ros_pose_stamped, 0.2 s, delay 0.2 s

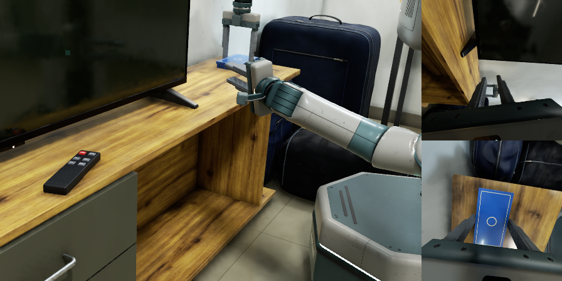R 589 -441 28, 0 0 -100, -93 36 0, 93. L 567 133 114, 57 -82 0, 17 11 98, 30. Base. Camera 474 1486 453, 9 -93 -37, -99 -12 6
right_pose: {position: {x: 0.5887, y: -0.4410, z: 0.0280}, orientation: {x: 0.568, y: -0.823, z: 0.000, w: 0.002}}
right_gripper: {position: 0.0933}
left_pose: {position: {x: 0.5672, y: 0.1329, z: 0.1144}, orientation: {x: 0.651, y: 0.281, z: 0.138, w: 0.692}}
left_gripper: {position: 0.0297}
base: {forward: 0.0000, left: 0.0000, turn_left: 0.000}

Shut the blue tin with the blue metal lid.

right_pose: {position: {x: 0.5880, y: -0.4406, z: 0.0278}, orientation: {x: 0.568, y: -0.823, z: -0.001, w: 0.002}}
right_gripper: {position: 0.1061}
left_pose: {position: {x: 0.5674, y: 0.1331, z: 0.1139}, orientation: {x: 0.651, y: 0.281, z: 0.138, w: 0.692}}
